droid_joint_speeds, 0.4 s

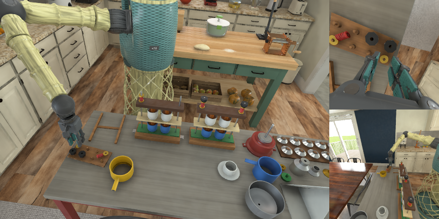R joints 121 60 31 107 -83 -56 -123, 668 -452 902, 0 0 -100, -35 -94 0, 33. Torso joints 734. Camera 1343 -193 1674, -73 19 -66, 19 98 7

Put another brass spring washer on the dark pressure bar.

[-0.13, -0.03, 0.02, -0.04, -0.05, 0.09, 0.03, 0.70, 0.004]
